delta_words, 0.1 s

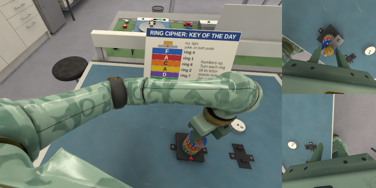R 500 371 -3, 1 100 -1, 13 -1 -99, 41. L 189 421 172, 0 100 -2, 90 0 43, 46. Base. Head 25 51. Camera 559, 0 77 63, 100 0 0

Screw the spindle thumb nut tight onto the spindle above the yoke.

R right 0 L left 3 up 21 tipaway 0 B500500500
